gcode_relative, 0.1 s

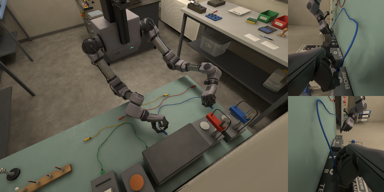R 690 -105 58, 79 -1 -61, 13 98 15, 1, tips 14 34 110, 21 54 110, 5 45 62, -12 43 56, -28 40 51. L 727 244 57, 77 -15 -63, 6 99 -16, 0, tips 14 -35 109, 22 -56 110, 5 -45 62, -12 -44 55, -28 -41 50. Base. Camera 925 -359 815, -54 31 -78, 55 83 -5

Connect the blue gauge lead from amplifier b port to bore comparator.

T1 G91 G1 X-1.0 Y-2.4 Z-12.0 A0.0 B0.0 C0.0 S0.0
T2 G91 G1 X-1.3 Y-0.4 Z-11.3 A0.0 B0.0 C0.0 S0.1
